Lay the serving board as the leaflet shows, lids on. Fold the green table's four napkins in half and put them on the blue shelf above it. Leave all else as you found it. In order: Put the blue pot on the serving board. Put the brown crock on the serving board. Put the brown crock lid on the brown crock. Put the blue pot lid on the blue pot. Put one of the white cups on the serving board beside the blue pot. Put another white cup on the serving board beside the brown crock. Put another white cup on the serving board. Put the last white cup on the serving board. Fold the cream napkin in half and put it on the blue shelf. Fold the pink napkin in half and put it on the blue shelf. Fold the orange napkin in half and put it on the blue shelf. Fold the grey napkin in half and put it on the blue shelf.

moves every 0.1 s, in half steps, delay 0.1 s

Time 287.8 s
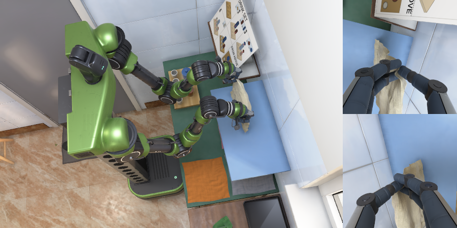C567 R545822371548587502413549497000t500498644i512498645m488505647e465857352 L536822425547587514583451526000t500505642i512494644m488494644e452854426

R434454500501504478500 L434452500506498481500
R438460501502504480500 L436460500506496483500
R449468501502502484500 L447468498505496485500
R459476501501502488500 L459474499505498489500
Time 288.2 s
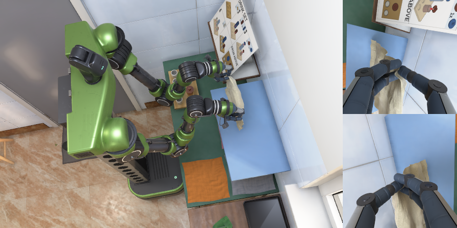C567 R536814372559581502419559498000t500498643i512498645m488505647e460859354 L527814425555582517577442526000t500505642i512494645m488494644e448856424

R473486500 L473484500
L485492501501500496500
hold
hold
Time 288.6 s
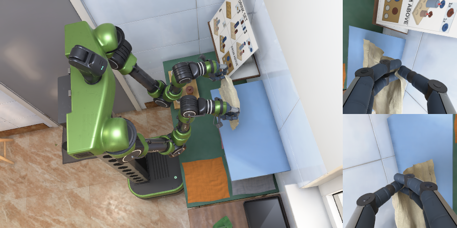C567 R532812372562579502421562499000t500498643i512498645m488505647e457860355 L523812425558579519575439525000t500505642i512494645m488494644e445858423

hold
hold
hold
hold
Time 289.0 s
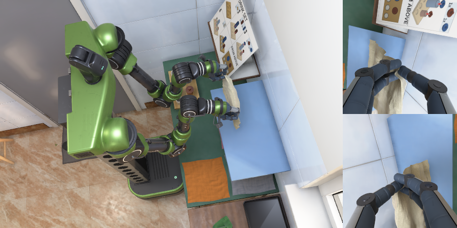C567 R532812372562579502421562499000t500498643i512498645m488505647e457860355 L523812425559579519575439525000t500505642i512494645m488494644e445858423

hold
hold
hold
hold
